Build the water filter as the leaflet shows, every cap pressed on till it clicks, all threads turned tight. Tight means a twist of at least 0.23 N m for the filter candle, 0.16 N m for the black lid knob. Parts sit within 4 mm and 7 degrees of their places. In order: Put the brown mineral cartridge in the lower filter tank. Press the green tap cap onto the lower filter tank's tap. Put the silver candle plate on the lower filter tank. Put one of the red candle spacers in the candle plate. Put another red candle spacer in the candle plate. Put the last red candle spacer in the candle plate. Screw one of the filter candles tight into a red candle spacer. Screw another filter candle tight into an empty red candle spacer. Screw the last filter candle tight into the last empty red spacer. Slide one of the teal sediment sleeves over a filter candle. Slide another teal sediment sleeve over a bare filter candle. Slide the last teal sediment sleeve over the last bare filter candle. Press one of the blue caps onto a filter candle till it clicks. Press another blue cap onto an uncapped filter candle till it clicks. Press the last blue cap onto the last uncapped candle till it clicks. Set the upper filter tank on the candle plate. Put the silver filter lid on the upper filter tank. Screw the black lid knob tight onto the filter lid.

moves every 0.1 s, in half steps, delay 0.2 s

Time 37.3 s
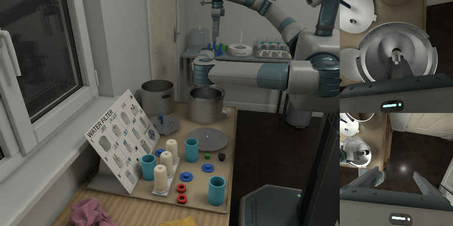C529 R567601663500600500526500596128e647559679 L546672594500600500526500597028e534597509

L501424494
L499404486
L499400468
L498416441500500500512
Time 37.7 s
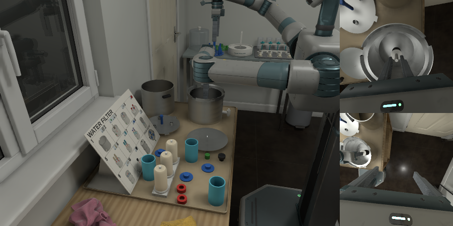C529 R567601663500600500526500596128e647559679 L546666593500600500526500597028e534594509

L495436411500498500500
L491462386
L489484370500496500500
L488504366
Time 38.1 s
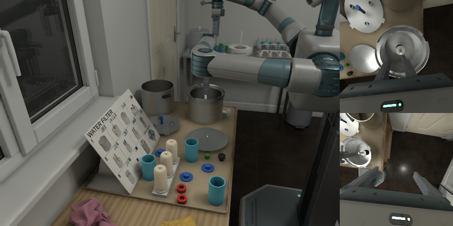C529 R567601663500600500526500596128e647559679 L545652586500600501526499597040e530585501

L488516363499496498500
L490528364499496498500e480514375
L490534364
L490538364499496498500
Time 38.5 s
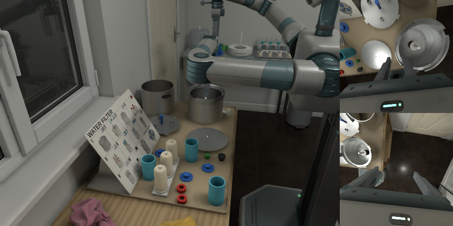C529 R567601663500600500526500596128e647559679 L543651565499600501524499597040e525584481

L490538364499496498500
L490540364497494500500
L491538366
L489540367498494501500
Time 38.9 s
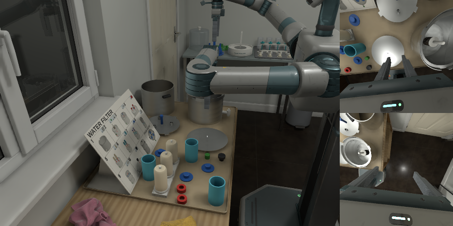C529 R567601663500600500526500596128e647559679 L541657543500600501522499598040e523588459

L489542367
L489548370500496500500e536524369
L491556373499496498500
L491566386
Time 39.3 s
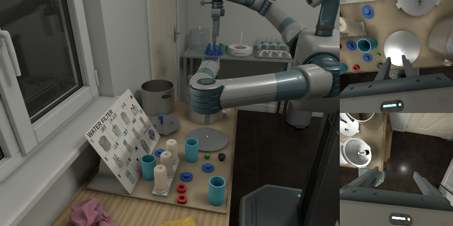C529 R567601663500600500526500596128e647559679 L539663521499600501519499598040e526592436

L493578402
L495580428
L498578454
L499564478
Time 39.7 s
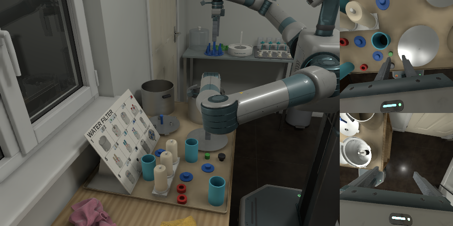C529 R567601663500600500526500596128e647559679 L537674502500600501517499598040e533598417

L501548492
L502528499
L502512499
hold
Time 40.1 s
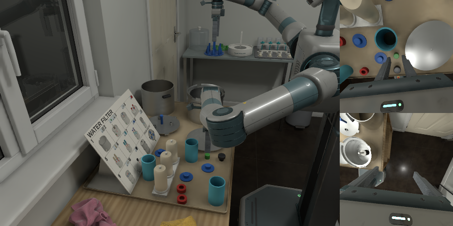C529 R567601663500600500526500596128e647559679 L536686496500600500517500599040e536604412

L502500499
hold
hold
hold
L502514499
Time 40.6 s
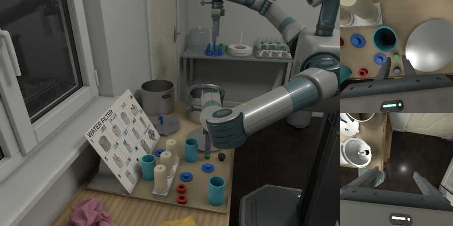C529 R567601663500600500526500596128e647559679 L536688496500600500517500599040e536605412

L502528499500498500500
L502540499
L500542500
L502534499e499514506
L502524499
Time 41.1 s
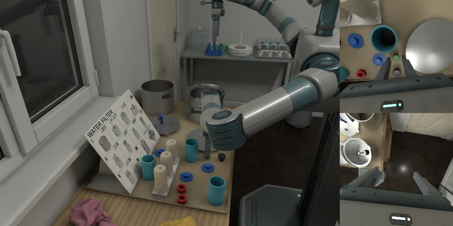C529 R567601663500600500526500596128e647559679 L536691496500600500517500599040e536607413

hold
L500504497
hold
L502500499500500500470
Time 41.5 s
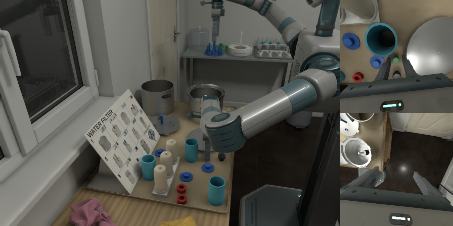C529 R567601663500600500526500596128e647559679 L536696496500600500516500599040e536609414

hold
hold
hold
hold
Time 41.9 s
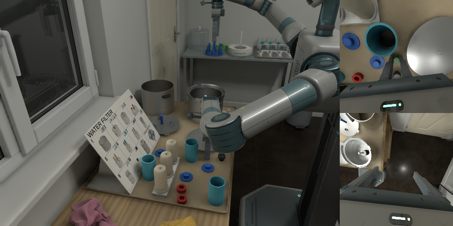C529 R567601663500600500526500596128e647559679 L536696496500600500516500599023e536609414

hold
L502484499
L504468505
L514444525
L526428551
L540424578500502500500
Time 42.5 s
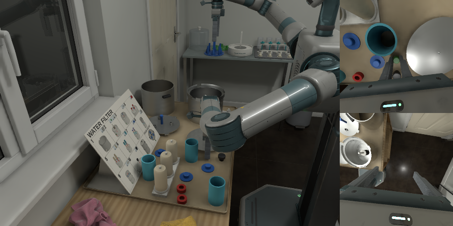C529 R567601663500600500526500596128e647559679 L536695497500600500516500599023e536609414

L548428596500504500500
L555436609e455476622
L557440615500504500500
L557442615500504500500
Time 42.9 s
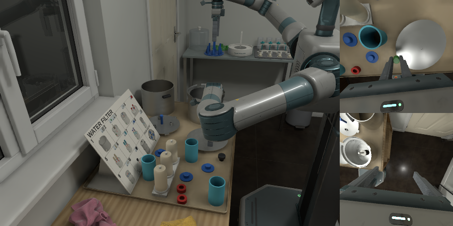C529 R567601663500600500526500596128e647559679 L541683507500600500517500599023e531604424

L557442615502504499500
L559442613502504499500
L557442615502504499500
L557442615501504502500
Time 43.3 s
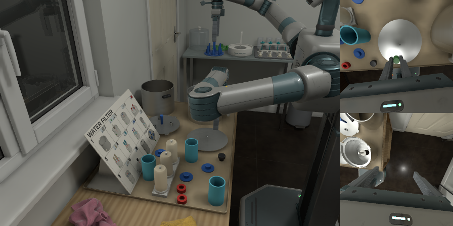C529 R567601663500600500526500596128e647559679 L551673527500600500519501598023e524600447

L557442615501504502500
L557442615501504502500e512458637
Re499496498 L557442615502506499500
L559444616
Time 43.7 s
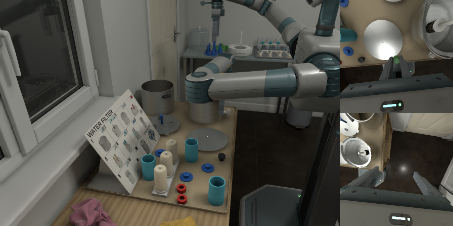C529 R567601663500600500526500596128e647559679 L560664546499600500521500598023e523596470

L559448616502504499500
L559460616
L557474610
L548502592501502502500
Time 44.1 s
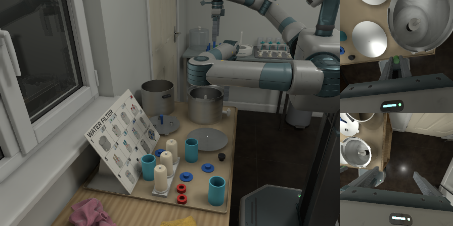C529 R567601663500600500526500596128e647558679 L569655566500600500524500597023e527588492

L535528569
L520562540
L511584517
L505590504
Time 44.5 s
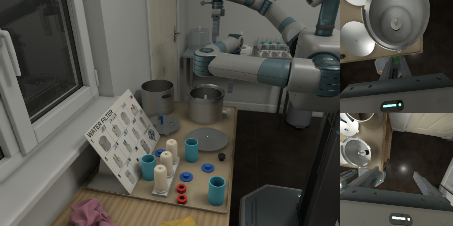C529 R567601663500600500526500596128e647558679 L577654583500600499525501597023e534587510

L502580499
L502560499
L502540499
L500520497
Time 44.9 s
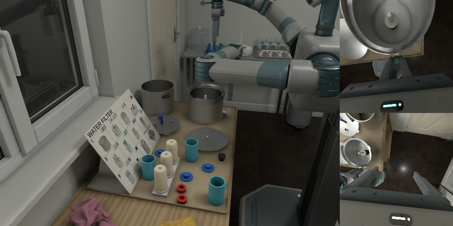C529 R567601663500600500526500596128e647558679 L578668585500600500525500597023e536596512

L500508497
hold
hold
hold
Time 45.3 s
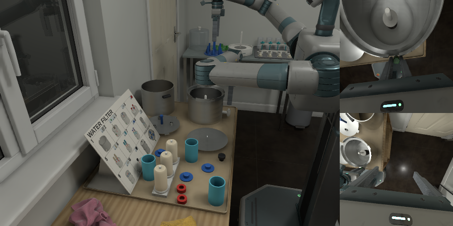C529 R567601663500600500526500596128e647558679 L578673585499600500525500597023e536599512

L502510496
L502522496
L501534494
L500538497
L500536497
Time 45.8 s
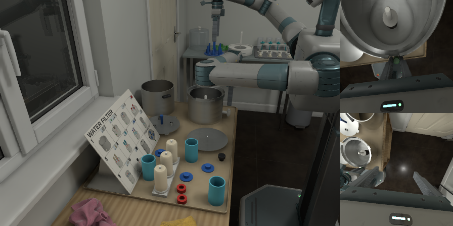C529 R567601663500600500526500596128e647558679 L578675585499600500525500597023e536600512

L502534499
L503528498
L500522497
L500516497
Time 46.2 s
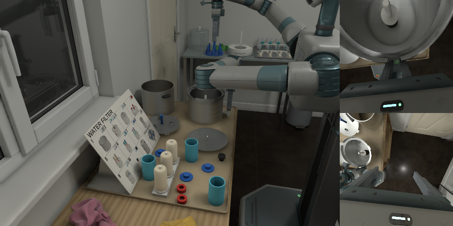C529 R567601663500600500526500596128e647558679 L578681585499600500525500597023e536604512

L500518497
hold
hold
L500520497
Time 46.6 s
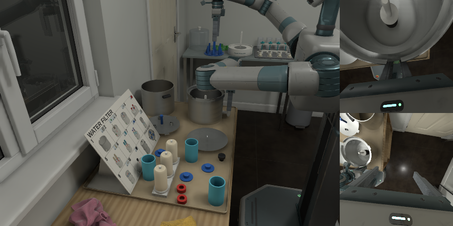C529 R567601663500600500526500596128e647558679 L578682585499600500525500597023e536605512

hold
L500522497
L500522497
hold
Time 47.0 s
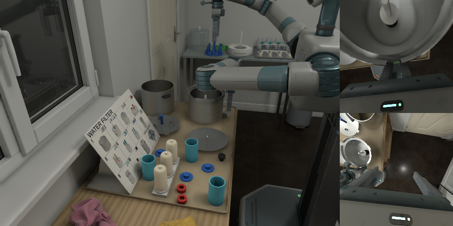C529 R567601663500600500526500596128e647558679 L578683585499600500525500597023e536605512

hold
hold
L498510497
L498500497500500500513
L500498497
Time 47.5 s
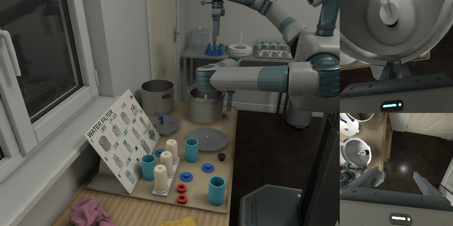C529 R567601663500600500526500596128e647558679 L578683585499600500525500597023e537605512

hold
hold
L502490496
L500480497
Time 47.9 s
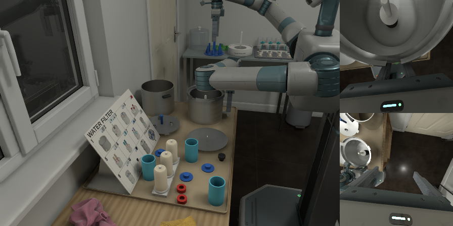C529 R567601663500600500526500596128e647558679 L578683585500600500525500597036e536605512

L499464498
L500432497
L502400499
L502374496
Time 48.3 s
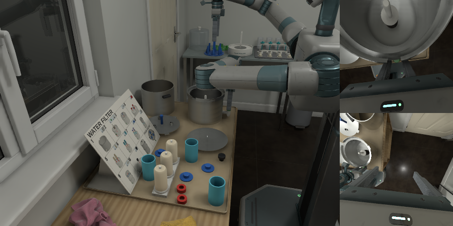C529 R567601663500600500526500596128e647558679 L578679585499600500525500597036e536604512

L499364496500500500503
L485370494
L466386491500496500500
L433412485499488498500
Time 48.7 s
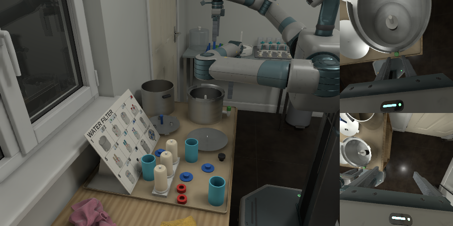C529 R567601663500600500526500596128e647558679 L578659585499600501525500597039e535592512

L407438483499478498500
L390464478500468500500
L386484479500460500500
L390498478500454500500
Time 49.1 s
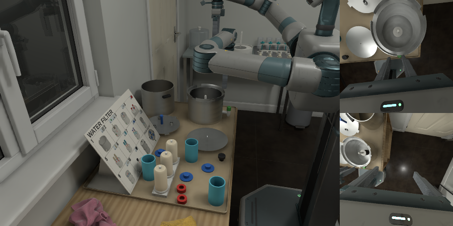C529 R567601663500600500526500596128e647558679 L566645583500600500518500598039e533583506

L394508480500450500500
L397514481501450502500
L397518481501450502500
L397522481501452502500
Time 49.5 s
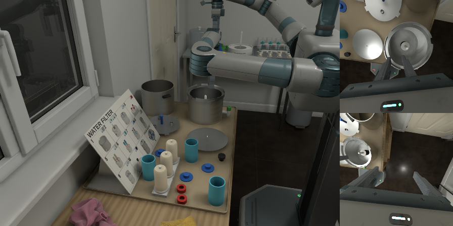C529 R567601663500600500526500596128e647558679 L548645580501600500491500600039e529582498

L397524481501452502500
L397526481501452502500
L397526481501450502500
L400526481500450500500
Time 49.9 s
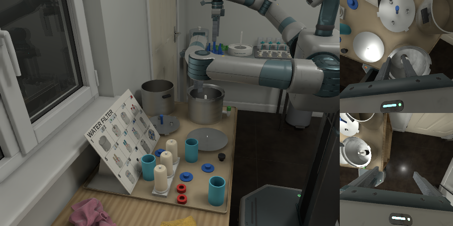C529 R567601663500600500526500596128e647558679 L531649577500600500464500593039e527584492

L400524481500452500500
L398526482500452503500
L397528481500452503500
L397532481500452503500
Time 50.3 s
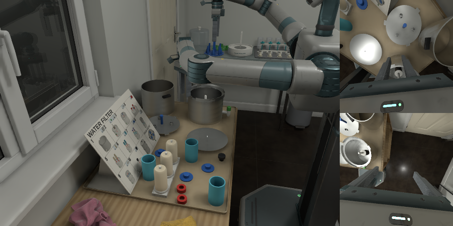C529 R567601663500600500526500596128e647558679 L514653575501600500439500580039e527587490

L397538481501452502500
L398552482501458502500
L404564483501466502500
L423572485
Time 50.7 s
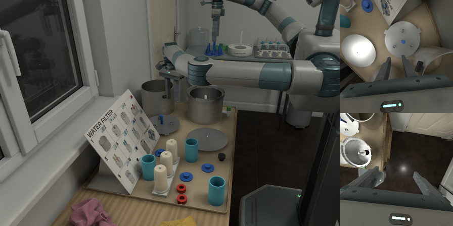C529 R567601663500600500526500596128e647558679 L496659572501600500420500560039e527590492

L449570489500490503500
L474556492
L489538496
L498520497501500502500
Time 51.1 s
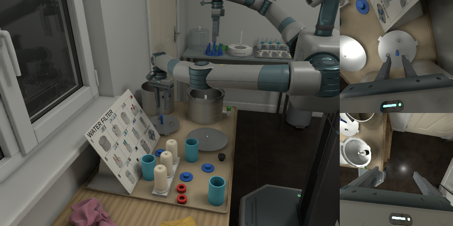C529 R567601663500600500526500596128e647558679 L484671570501600500413501550039e529596497

L502508499
hold
hold
hold
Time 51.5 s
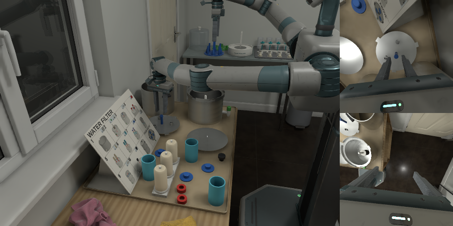C529 R567601663500600500526500596128e647558679 L483675570500600500413500549039e530599498

L503512498
L502528496
L502546496
L502554496
L503554498
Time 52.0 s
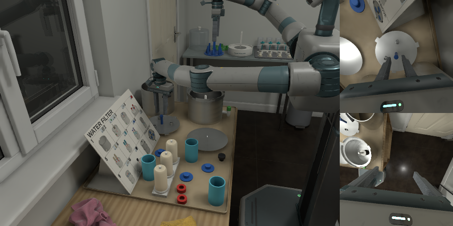C529 R567601663500600500526500596128e647558679 L483678570500600500413500549039e530600498

L503548498
L503532498
L500520497
L503510498
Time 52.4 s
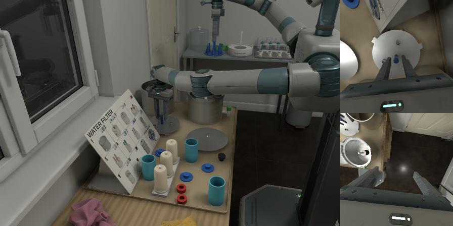C529 R567601663500600500526500596128e647558679 L483687570500600500413500549039e531605500

hold
hold
L500498497501498502461
hold
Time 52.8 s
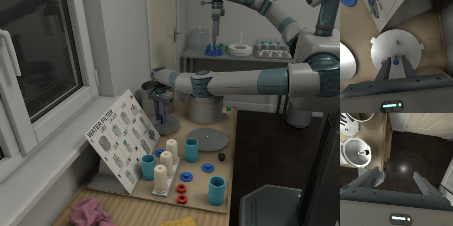C529 R567601663500600500526500596128e647558679 L483689570500600500413500549039e531607500

L502496496500500500500
L503496498500500500500
hold
hold
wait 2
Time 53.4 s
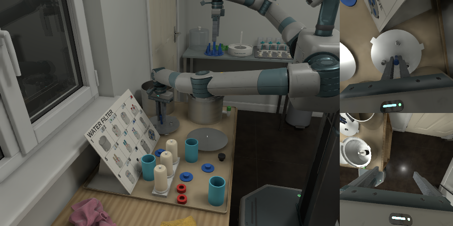C529 R567601663500600500526500596128e647558679 L483689570500600500413500549017e531607500

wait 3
L505480496
L508462494
L516430491
L525402483
L533378480
L537366476
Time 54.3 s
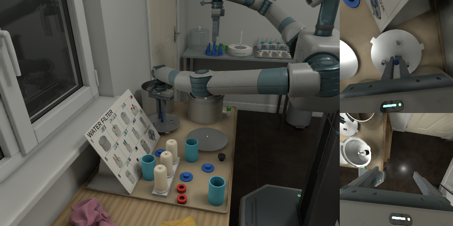C529 R567601663500600500526500596128e647558679 L483684569500600500413500549017e530605498

L540362477
L540364480
L542376486499502498500
L548394494499506498500
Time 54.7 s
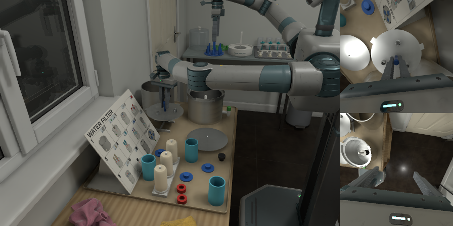C529 R567601663500600500526500596128e647558679 L489664566499600501413499549017e526593489

L560420507500518500500
L573440523500530500500
L578462533500542500500
L579474538499546498500
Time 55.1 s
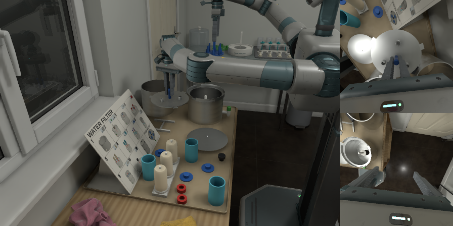C529 R567601663500600500526500596128e647558679 L496646565499600500414499552017e525583485

L575484539500548500500
L573486540500548500500
L573488540502548499500
L575488539502548499500
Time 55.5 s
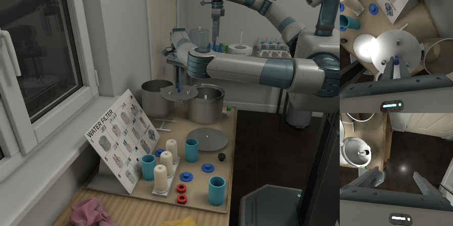C529 R567601663500600500526500596128e647558679 L509641572499600500430500571017e526580488

L575490539500548500500
L575490539500546500500
L573490540500546500500
L573488540500546500500
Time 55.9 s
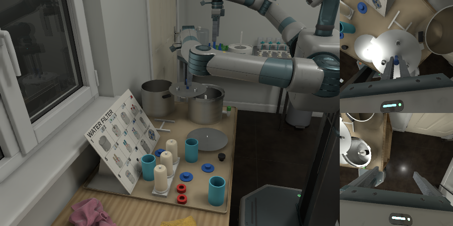C529 R567601663500600500526500596128e647558679 L521640579500600501452499588017e528580493

L576490540500548500500
L579492540500546500500
L579504540500540500500
L575518539500530500500
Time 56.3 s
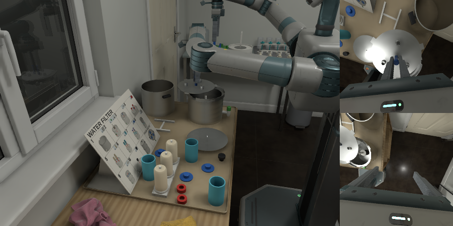C529 R567601663500600500526500596128e647558679 L533639586499600500478500597017e530579500

L556536530
L533548517502508499500
L515544506
L506534498
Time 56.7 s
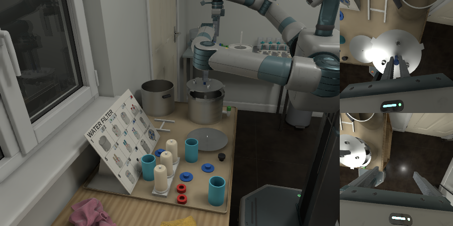C529 R567601663500600500526500596128e647558679 L545642593499600500497500600017e534580508

L502518496
hold
hold
hold
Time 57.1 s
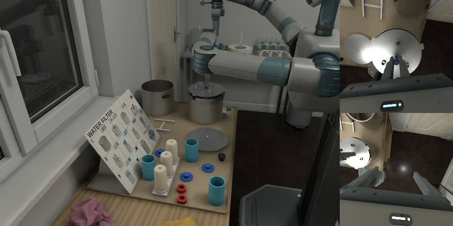C529 R567601663500600500526500596128e647558679 L546648594500600501498499600017e534584509

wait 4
L500496497
hold
hold
L500498497
L500502497
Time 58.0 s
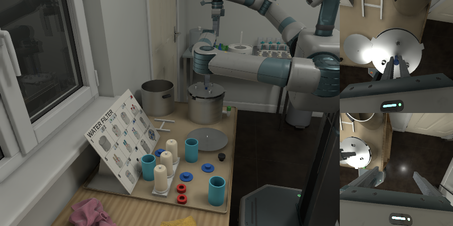C529 R567601663500600500526500596128e647558679 L546649594500600501498499600017e534585509

L500506497
L500508497
L500510497
L500510497
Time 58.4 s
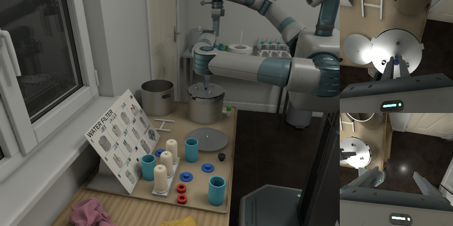C529 R567601663500600500526500596128e647558679 L546650594500600501498499600017e534585509

L502510499
L502510499
L503510498
L502512496
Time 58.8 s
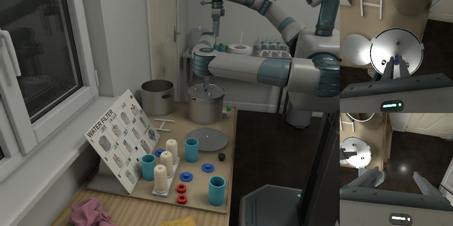C529 R567601663500600500526500596128e647558679 L546652594500600501498499600017e534587509

L502508496
hold
hold
hold
